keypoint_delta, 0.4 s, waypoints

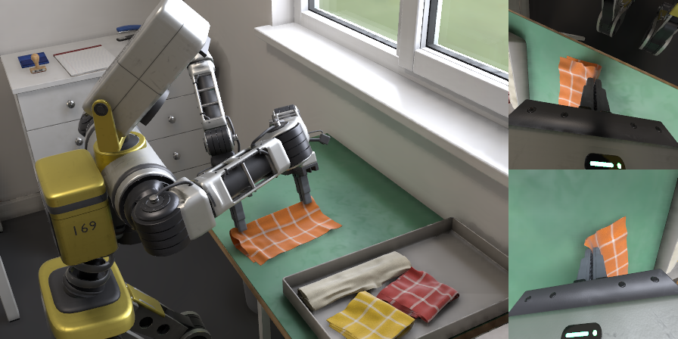R 88 830 1267, 19 93 -30, 50 -36 -79, 2. L -74 830 1161, 19 93 -31, -50 36 79, 2. Base. Camera 875, -3 50 86, 100 5 0

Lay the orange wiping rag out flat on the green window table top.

R486524523512494484507495492 L485525523511493485506494493 B501500500
